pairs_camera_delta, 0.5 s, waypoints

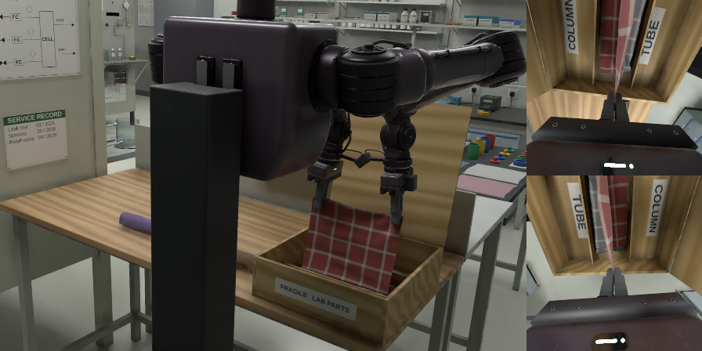R 328 106 1384, 3 97 23, 52 -21 83, 2. L 149 76 1490, -15 93 33, -53 21 -82, 2. Base. Camera 1544, 4 -96 -28

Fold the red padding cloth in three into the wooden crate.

R: position x=+4 y=-43 z=-16 rotation rx=+0.0 ry=+1.3 rz=+0.5 grip=-2 | L: position x=+7 y=-44 z=-12 rotation rx=-0.1 ry=+1.1 rz=+0.3 grip=-2 | base forward=+0 left=+0 turn_left=+0.0
